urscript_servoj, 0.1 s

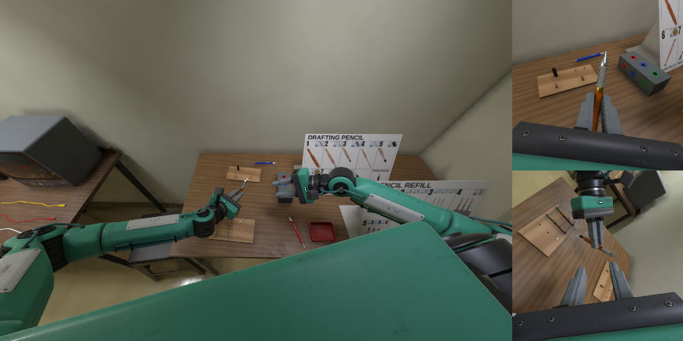R joints -1 61 -24 133 -106 37 90, 429 -174 222, 40 76 -51, 59 22 78, 34. L joints 53 33 -100 114 -19 -44 -107, 505 -38 124, 65 -63 -43, -74 -66 -14, 12. Torso joints 741. Camera 127 -20 746, 60 -15 -78, -24 -97 0
servoj([-0.0184, 1.0668, -0.4177, 2.3227, -1.8530, 0.6413, 1.5695]) # right
rq_move(175) # right
servoj([0.9262, 0.5745, -1.7520, 1.9838, -0.3230, -0.7612, -1.8607]) # left
rq_move(228) # left
set_torso([0.741])

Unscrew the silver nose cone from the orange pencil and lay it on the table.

servoj([0.0669, 0.9618, -0.4285, 2.3200, -1.9240, 0.8357, 1.9587]) # right
servoj([0.8616, 0.5982, -1.7594, 1.9796, -0.6708, -0.6996, -1.9100]) # left
rq_move(255) # left
